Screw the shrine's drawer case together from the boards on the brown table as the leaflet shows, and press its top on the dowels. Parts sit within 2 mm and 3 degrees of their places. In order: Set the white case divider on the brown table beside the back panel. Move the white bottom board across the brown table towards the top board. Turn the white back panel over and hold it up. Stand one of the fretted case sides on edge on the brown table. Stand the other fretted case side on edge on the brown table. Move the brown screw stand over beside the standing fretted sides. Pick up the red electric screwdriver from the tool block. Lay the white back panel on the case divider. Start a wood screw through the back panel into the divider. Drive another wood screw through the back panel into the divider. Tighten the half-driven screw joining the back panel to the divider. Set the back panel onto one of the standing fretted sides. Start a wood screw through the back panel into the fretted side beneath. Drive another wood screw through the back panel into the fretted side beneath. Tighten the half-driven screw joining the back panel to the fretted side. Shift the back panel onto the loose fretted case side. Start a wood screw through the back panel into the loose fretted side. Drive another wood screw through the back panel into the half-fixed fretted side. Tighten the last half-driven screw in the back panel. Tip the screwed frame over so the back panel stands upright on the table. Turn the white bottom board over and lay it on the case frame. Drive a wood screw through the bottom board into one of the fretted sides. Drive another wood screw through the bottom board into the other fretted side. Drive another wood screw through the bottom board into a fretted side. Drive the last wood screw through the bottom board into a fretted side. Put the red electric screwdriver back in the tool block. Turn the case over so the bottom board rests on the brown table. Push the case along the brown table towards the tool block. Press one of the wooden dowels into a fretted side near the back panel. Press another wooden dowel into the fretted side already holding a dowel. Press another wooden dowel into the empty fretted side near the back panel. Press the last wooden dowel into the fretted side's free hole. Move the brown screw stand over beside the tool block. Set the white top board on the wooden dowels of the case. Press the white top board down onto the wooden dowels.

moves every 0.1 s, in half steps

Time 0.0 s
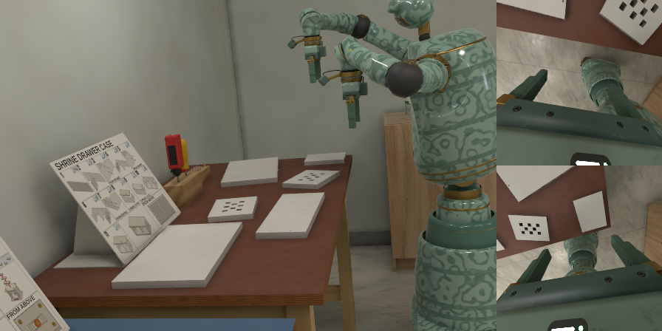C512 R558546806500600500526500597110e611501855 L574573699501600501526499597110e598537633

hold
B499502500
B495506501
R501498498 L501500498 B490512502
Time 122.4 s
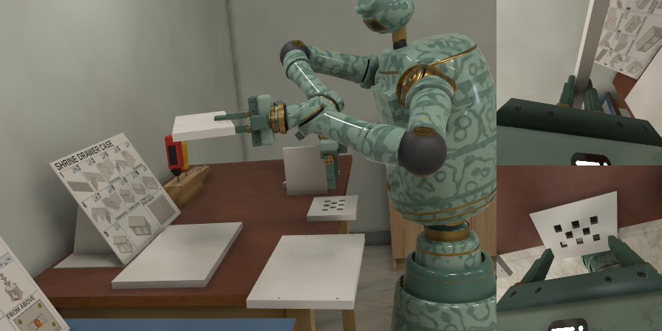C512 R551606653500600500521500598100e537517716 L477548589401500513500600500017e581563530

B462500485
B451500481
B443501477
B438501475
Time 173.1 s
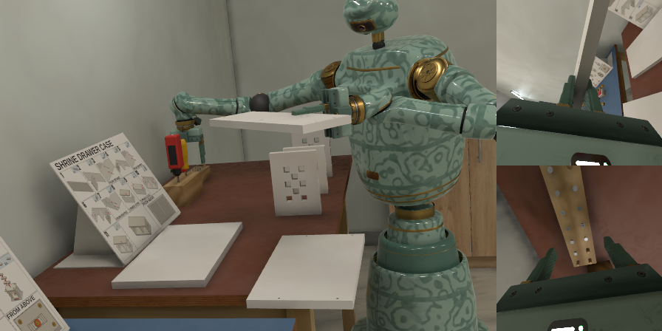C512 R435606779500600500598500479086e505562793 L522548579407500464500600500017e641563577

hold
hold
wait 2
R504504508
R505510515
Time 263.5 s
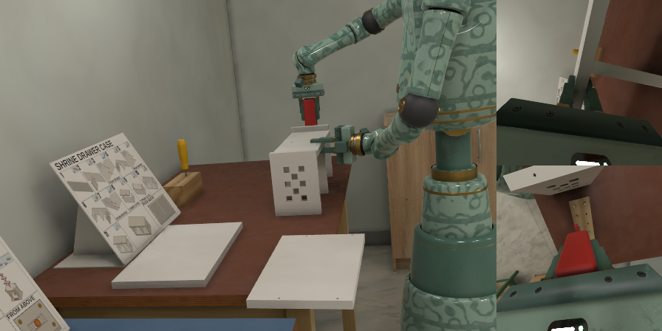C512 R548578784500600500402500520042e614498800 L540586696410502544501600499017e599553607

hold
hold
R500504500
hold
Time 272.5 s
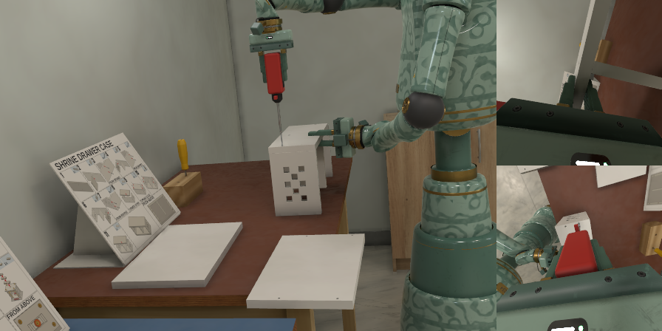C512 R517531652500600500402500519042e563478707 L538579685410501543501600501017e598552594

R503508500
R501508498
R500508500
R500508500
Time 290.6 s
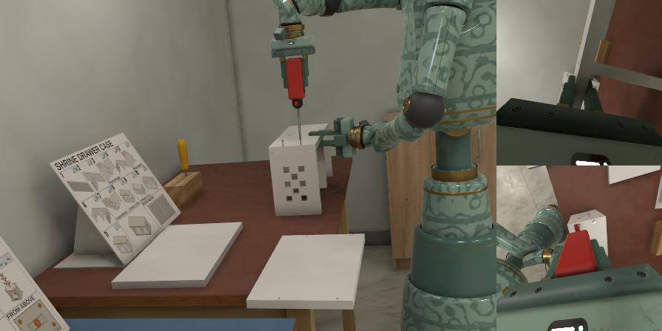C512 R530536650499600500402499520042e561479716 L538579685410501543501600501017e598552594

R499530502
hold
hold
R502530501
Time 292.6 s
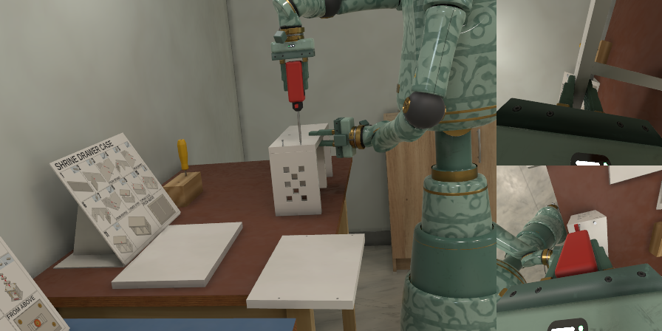C512 R530537650499600499402499519042e561481716 L538579685410500543501600501017e598552594

R499530504
R500530503
R500532503 L498500499
hold
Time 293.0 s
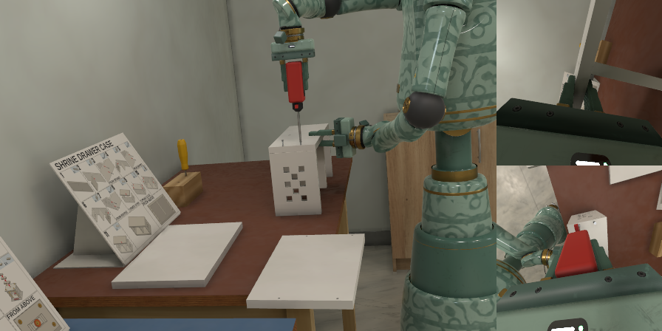C512 R530538650499600499402499519042e561481716 L538579685410500543501600501017e598552594

L498498499
hold
R500530503
R500530503
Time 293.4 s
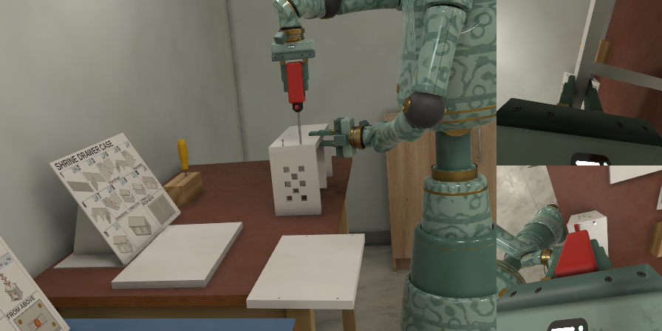C512 R530538650499600500402499519042e561481716 L538579685410500544501600501017e598552594

R500530503
R500532503
hold
hold
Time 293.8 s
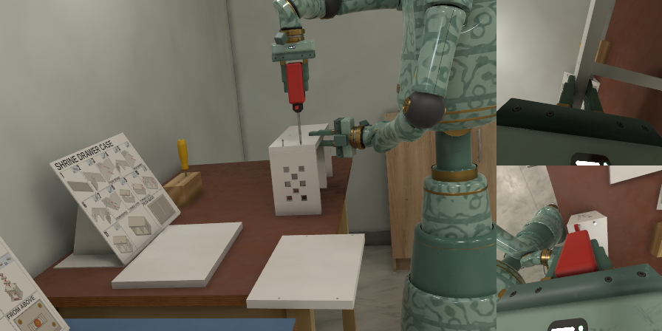C512 R530539650499600500402499519042e561481716 L538579685410500544501600501017e598552594

hold
hold
R500530503
R500532503
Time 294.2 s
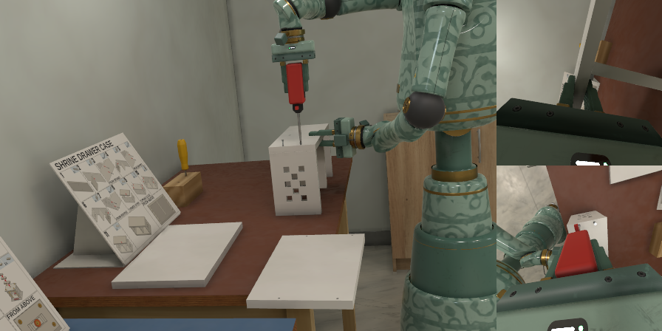C512 R530539650499600499402499519042e561482716 L538579685410501544501600501017e598552594

hold
hold
hold
hold
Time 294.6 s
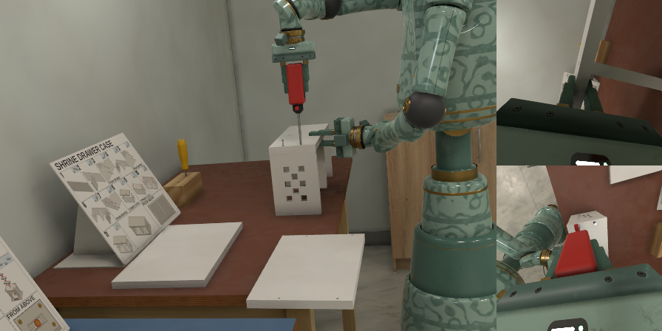C512 R530539650499600499402499519042e561482716 L538579685410501543501600501017e598552594

R499530504
R499532504
hold
hold
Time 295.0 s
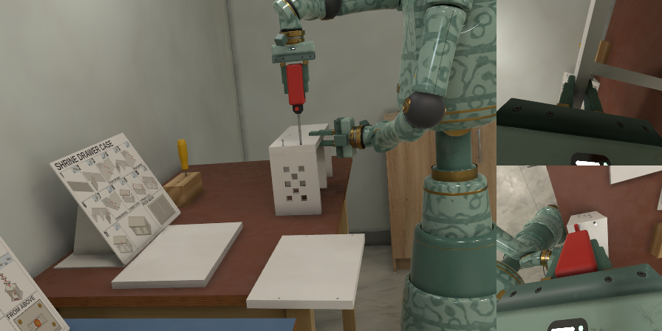C512 R530539650499600499402499519042e561482716 L538579685410501544501600501017e598552594

hold
hold
R500532503
hold
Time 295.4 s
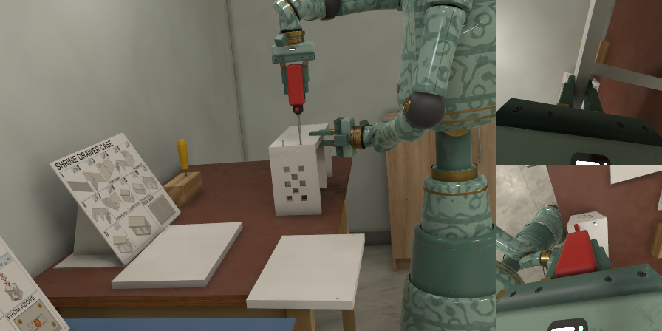C512 R530540650499600499402499518042e561482716 L538579685410501544501600501017e598552594

hold
hold
hold
R499532502
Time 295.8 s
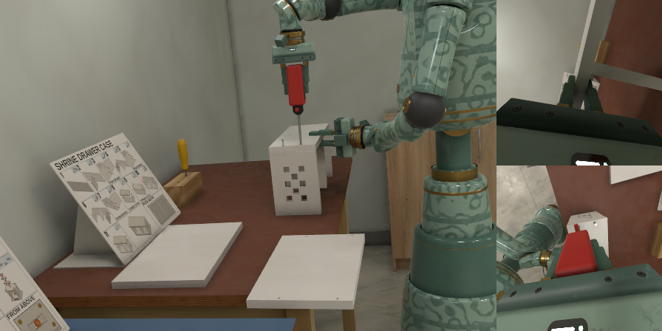C512 R530540650499600499402499518042e561482716 L538579685410501544501600501017e598552594

hold
hold
hold
R499532504
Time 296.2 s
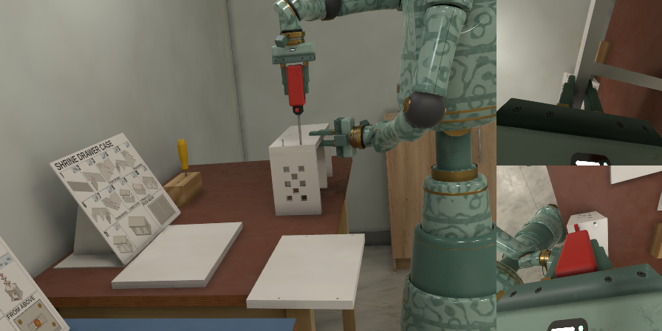C512 R530540650499600500402499518042e561482716 L539579685410501544501600501017e598552594

hold
hold
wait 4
R499518502
R497502503
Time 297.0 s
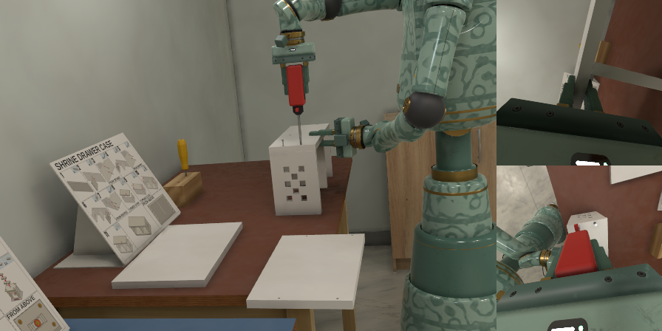C512 R530540650499600499402499518042e561482716 L539579685410501544501600501017e598552594

R490480505
R479458506
R459462508 L498496499
R443480509
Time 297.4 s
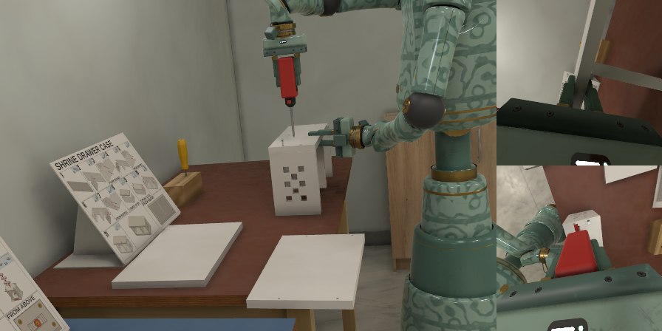C512 R524534652501600500402501520042e561479714 L538579685410501543501600502017e599552594

R448494508
R468500507
R486500504
hold
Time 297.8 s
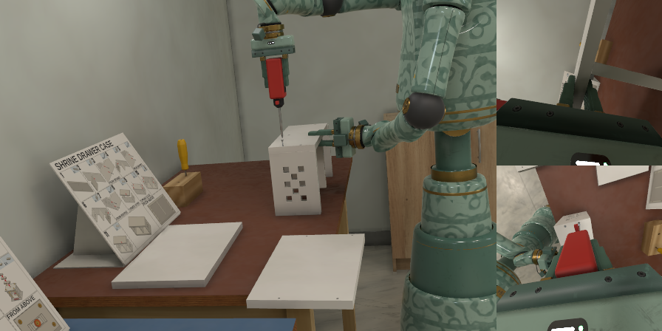C512 R517534653500600500402500521042e562480710 L538579685410501543501600502017e599552594

hold
hold
hold
R500500494
R498504490
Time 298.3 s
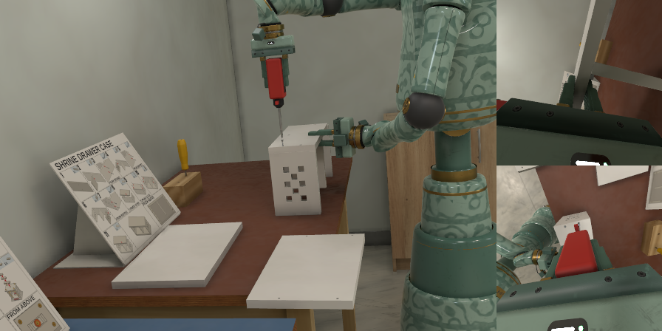C512 R517534653500600500402500520042e563480709 L538579685410501543501600502017e599552594

R496506489
R498506493
R501504496
hold
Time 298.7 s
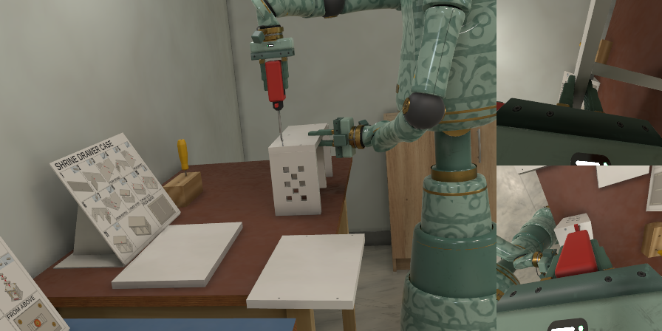C512 R517536651500600500402500520042e563481706 L538579685410501543501600502017e599552594

hold
hold
R500498500
R500502500
R500506500
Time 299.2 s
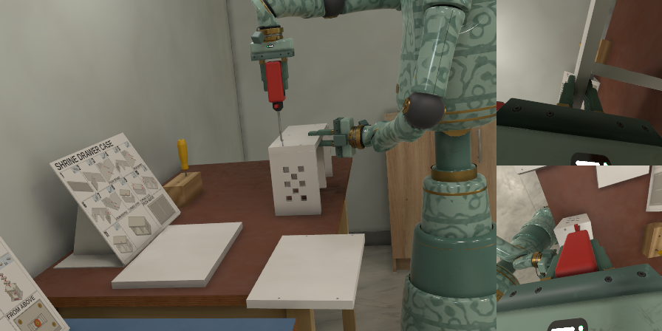C512 R516536651500600500402500520042e563481706 L538579685410501543501600502017e599552594

R502508501
R502506501
R502506501
R500506500
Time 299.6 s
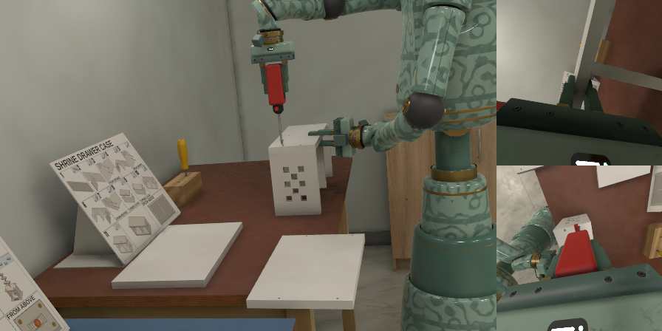C512 R516538651500600500402500520042e563482707 L538579685410501543501600502017e599552594

R501508498
R501508498
R503506500
R502508501
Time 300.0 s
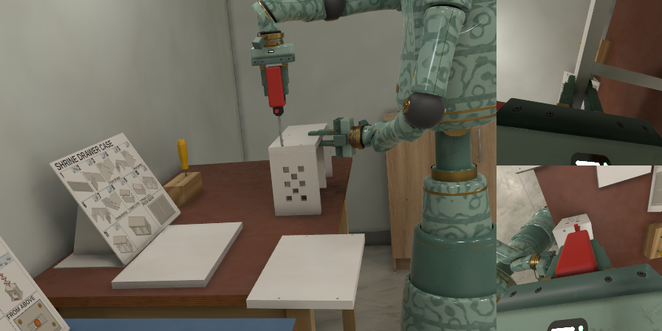C512 R516539651500600500402500520042e564483706 L538579685410501543501600502017e599552594

hold
R500508500
hold
L501498498
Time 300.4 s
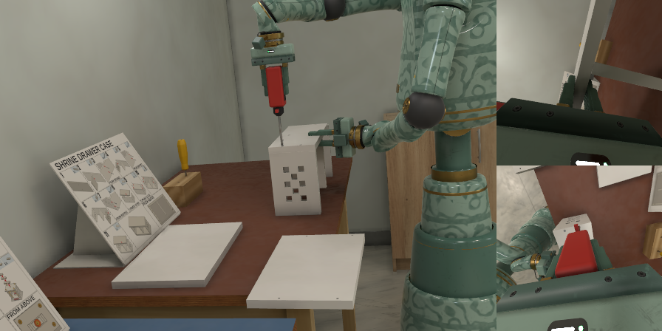C512 R517539651500600500402500520042e564483706 L538579685410501543501600502017e599552594

R500506500
R500498500
R500488500
R500470500
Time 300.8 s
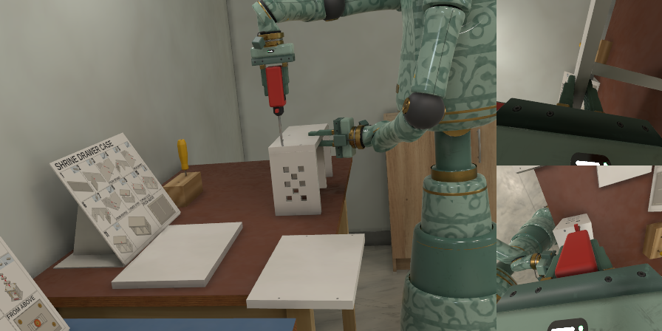C512 R517539651500600500402500520042e563483706 L538579685410501543501600501017e599552594

R500458500 L498496499
R500462500
R501474498
hold
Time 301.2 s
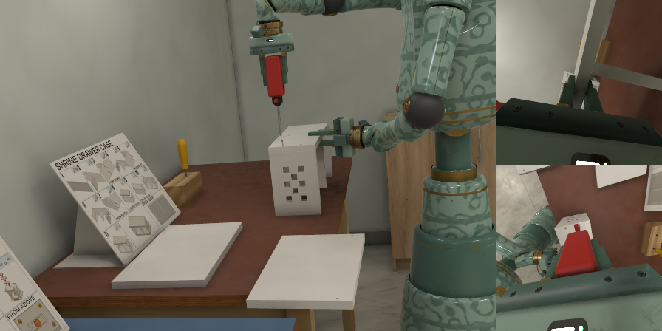C512 R517532651500600500402500520042e563479706 L538579685410501543501600502017e599552594

L500496500
hold
hold
R503502503
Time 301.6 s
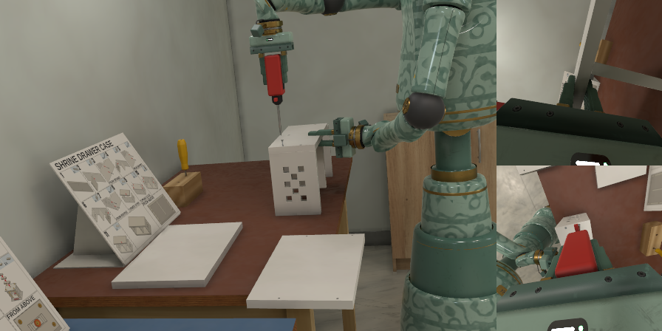C512 R517532651500600500402500520042e563479706 L538579685410501543501600502017e599552594

R503508505
R503512505
R503512503
R502508501
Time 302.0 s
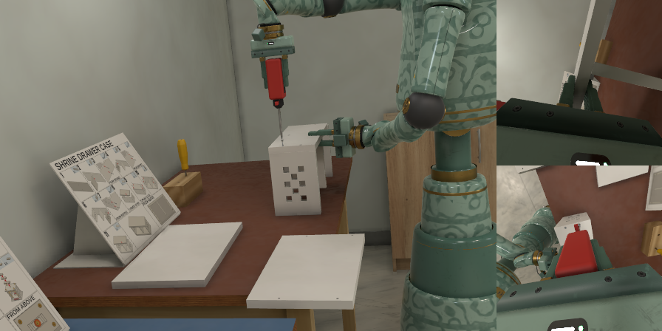C512 R517534652500600500402500520042e563480708 L538579685410501543501600502017e599552594

hold
hold
hold
R502498501
R502502501
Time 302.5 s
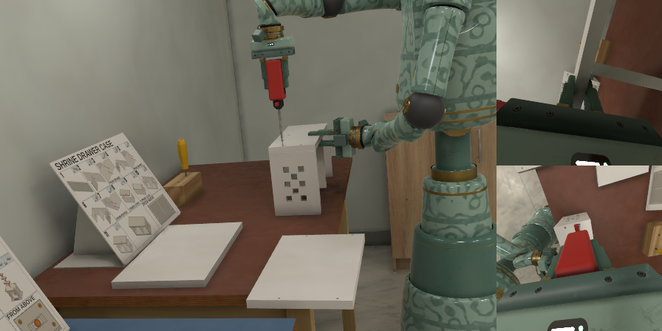C512 R517535652500600500402500520042e563481708 L538579685410501543501600502017e599552594

R502506501
R501508498
hold
hold
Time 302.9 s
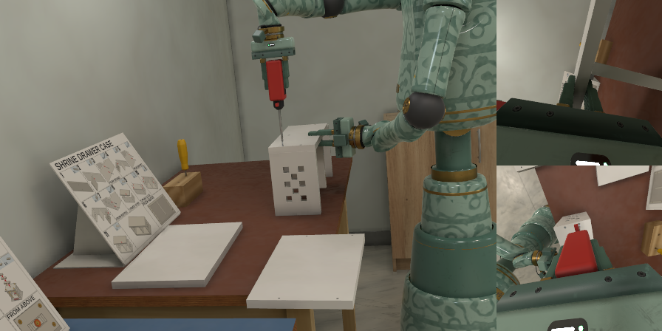C512 R517536652500600501402500520042e563481708 L538579685410501543501600502017e599552594

L500498500
hold
hold
L501496498
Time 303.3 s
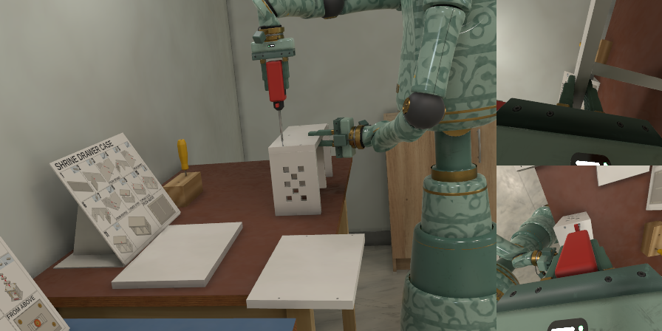C512 R517536652500600501402500520042e563481708 L538579685410501543501600501017e599552594

hold
R500504500
hold
hold
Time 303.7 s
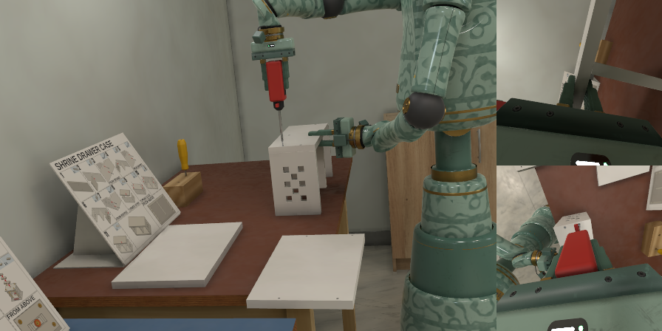C512 R517536652500600500402500520042e563481708 L538579685410501543501600502017e599552594

hold
R501508498
R501514498
R502520501
R502524501
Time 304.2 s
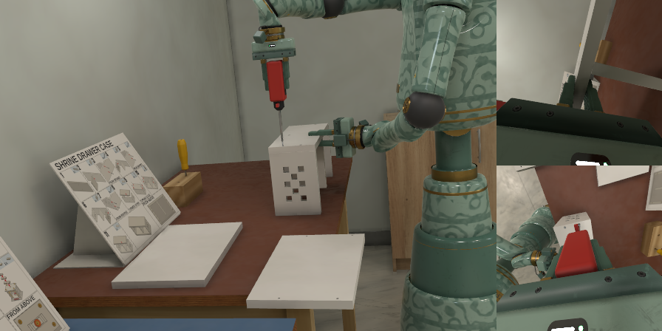C512 R517536652499600500402499520042e563481709 L538579685410501543501600502017e599552594

R500528503
R500528503
R500528503 L498498499
R500528503
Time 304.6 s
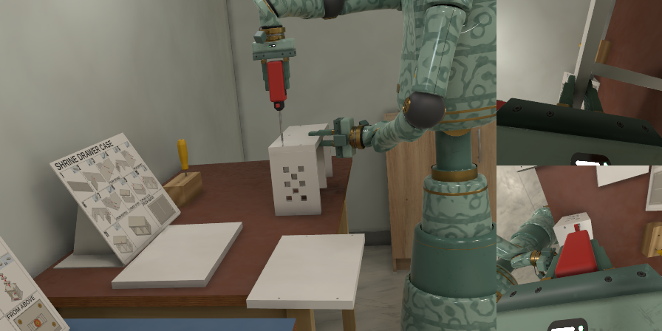C512 R518536653499600500402499520042e563482710 L538579685410501543501600501017e598552594

R502530501 L498498499
hold
hold
hold
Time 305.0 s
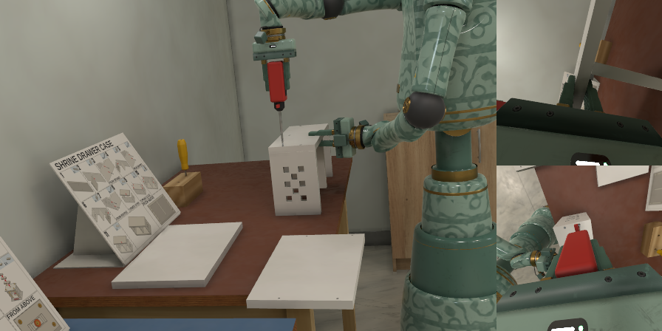C512 R518536653499600500402499520042e562482710 L538579685410501543501600501017e598552594

R499528502 L498496499
hold
hold
hold
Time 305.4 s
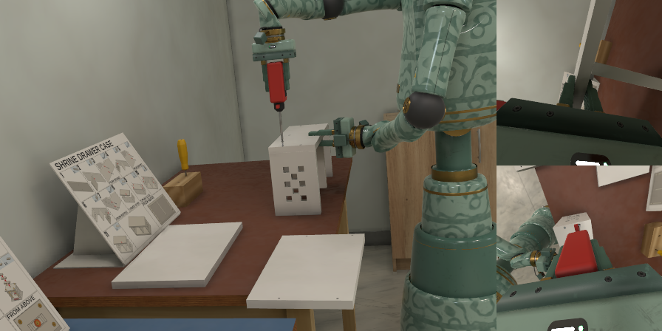C512 R517537653499600499402499519042e563482710 L538579685410501543501600501017e598552594

R502526501
hold
L498498499
hold
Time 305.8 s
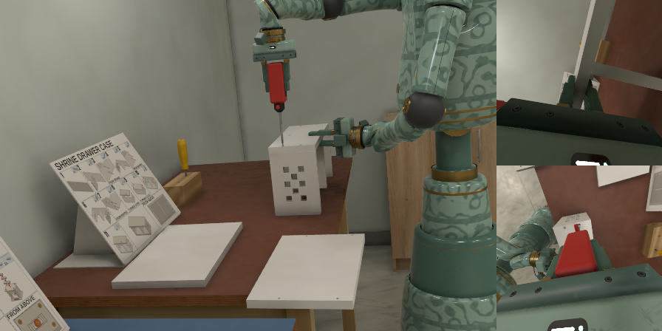C512 R518537653499600500402499519042e562482710 L538579685410501543501600501017e598552594

R500526503
R500528500
R500530500
hold
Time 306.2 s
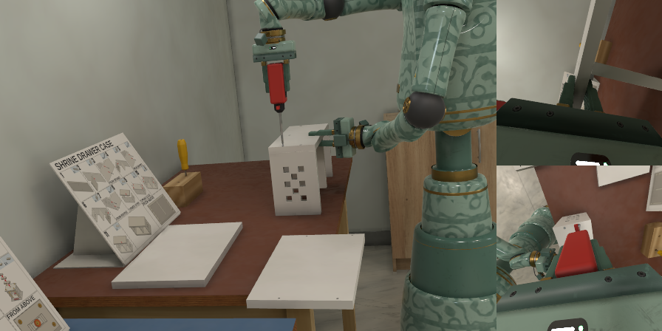C512 R518538653499600500402499519042e563482710 L538579685410501543501600501017e598552594

hold
R499530502
hold
R500530503
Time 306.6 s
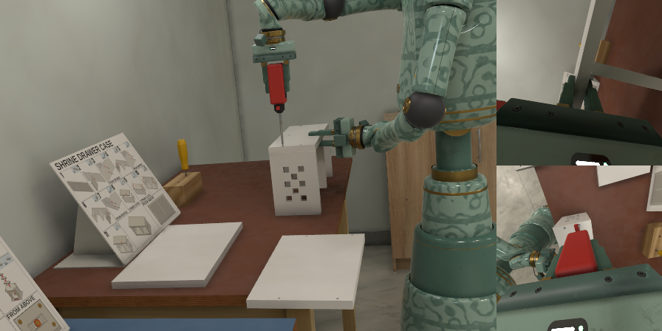C512 R517538653499600500402499519042e563483709 L538579685410501543501600501017e598552594

hold
R499530502
R500530500
R500530500
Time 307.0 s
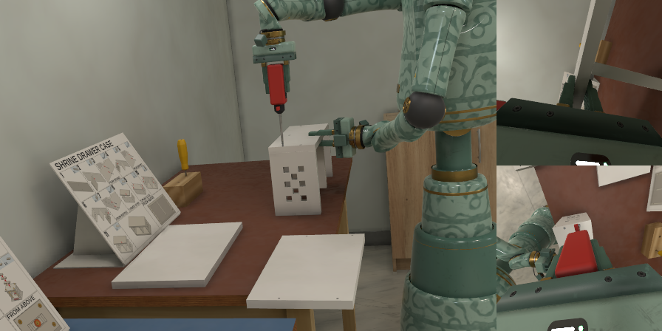C512 R518538653499600500402499519042e563483710 L538579685410501543501600501017e598552594

hold
R499530502
hold
hold
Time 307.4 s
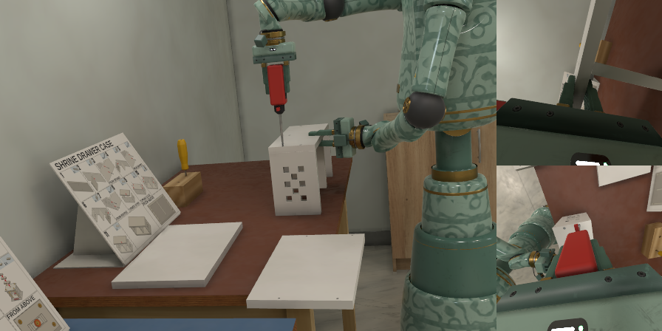C512 R517538653499600500402499519042e563483709 L538579685410501543501600501017e598552594

R502530501
hold
R499530502
R499530502
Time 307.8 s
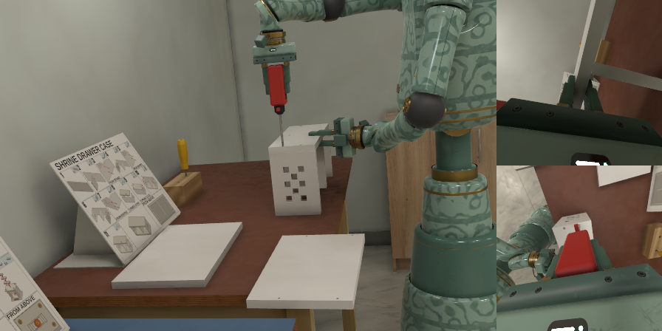C512 R517539653499600500402499519042e563483710 L538579685410501543501600501017e598552594

hold
hold
R499530502
hold
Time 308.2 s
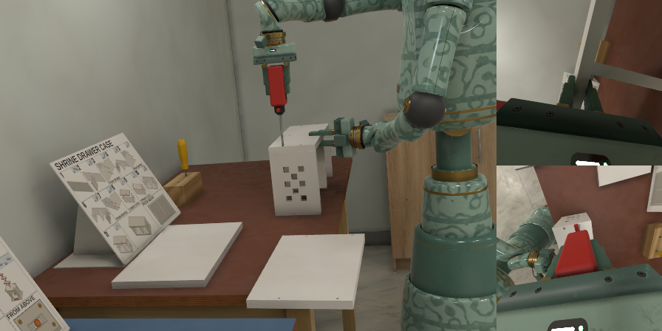C512 R518539653499600500402499519042e563483710 L538579685410501544501600501017e598552594

R499530502
hold
R499530502
R499530502
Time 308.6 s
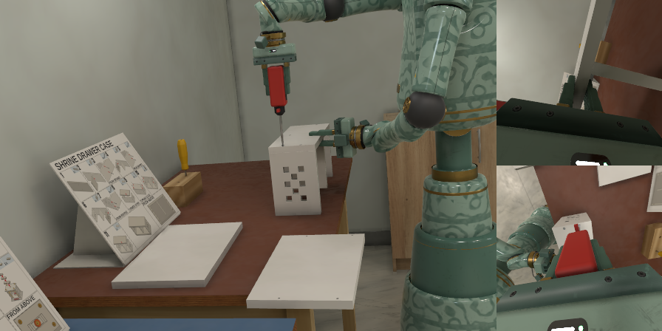C512 R518539653499600500402499518042e563484709 L538579685410501544502600502017e598552594

hold
R499530502
R499530502
hold
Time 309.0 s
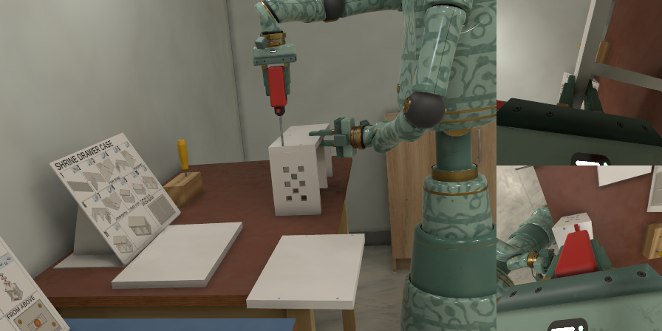C512 R518540653499600500402499518042e563484709 L539579685410501544502600502017e598552594

R499530502
R499530502
R499532502
hold
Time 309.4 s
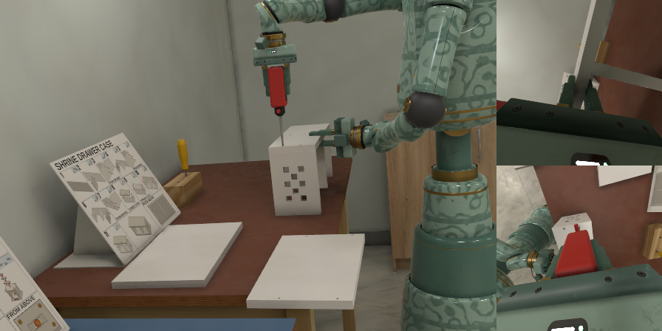C512 R518540653499600500402499518042e563484709 L539579685410501544502600502017e598552594

hold
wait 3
R499532502
hold
L494500500
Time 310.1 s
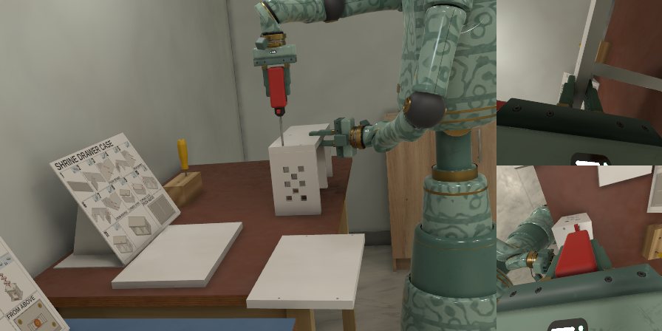C512 R518540653499600500402499518042e563484709 L539579685410501544502600502017e598552594

hold
hold
R499530502 L494498498
R499518502
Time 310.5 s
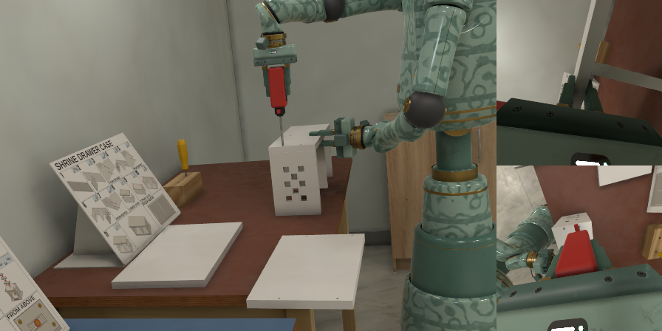C512 R518540653499600500402499518042e563484709 L539579685410501544502600501017e598552594

R499504504
R503486521
R509470545
R520468585 L498496499
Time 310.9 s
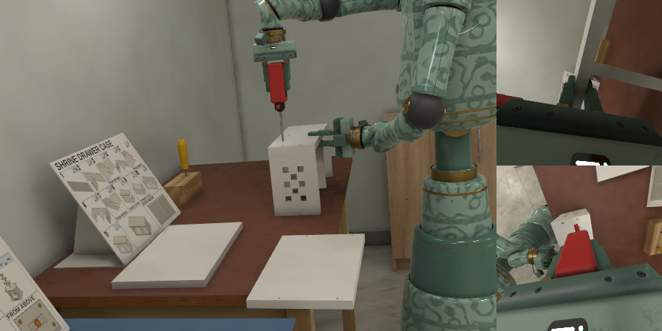C512 R519536659499600499402499520042e561483717 L538579685410501543501600502017e599552594

R529482606
R530494622
R530496628
R532498629
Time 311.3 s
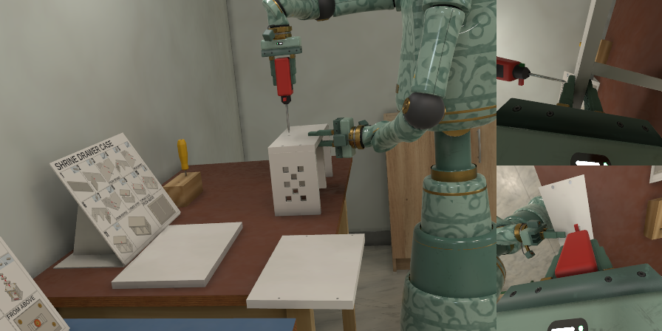C512 R525535685499600499402499520042e562481744 L538579685410501543501600502017e599552594

R533498628
R532498627
R530496628
R530498628
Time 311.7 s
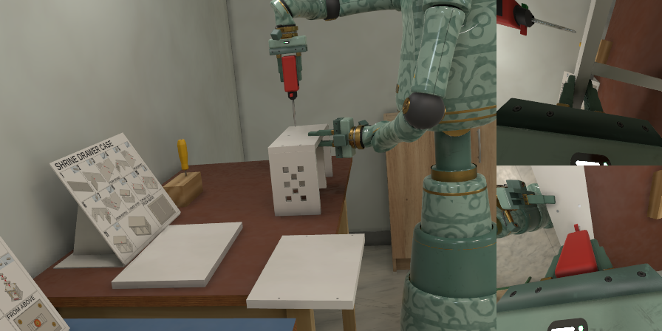C512 R531535711499600500402499520042e571482768 L538579685410501543501600502017e599552594

R533498628
R532498627
R532496627
R530498628
